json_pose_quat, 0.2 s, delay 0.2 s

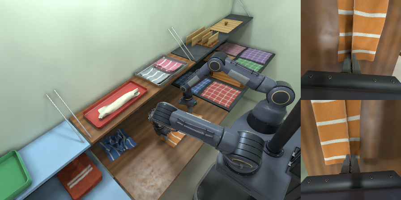R 506 -123 23, -27 7 -96, 96 2 -27, 2. L 497 182 23, -27 -7 -96, -96 1 27, 2. Base. Camera 50 659 1013, 55 -48 -69, -72 -69 -10
{"right": {"position": [0.506, -0.123, 0.023], "rotation": [0.121, -0.695, -0.705, 0.073], "gripper": 0.002}, "left": {"position": [0.497, 0.182, 0.023], "rotation": [0.122, 0.699, -0.701, -0.071], "gripper": 0.002}, "base": [0.000, 0.000, 0.000]}

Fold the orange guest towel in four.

{"right": {"position": [0.513, -0.124, 0.025], "gripper": 0.022}, "left": {"position": [0.503, 0.182, 0.025], "rotation": [0.122, 0.699, -0.701, -0.072], "gripper": 0.022}}
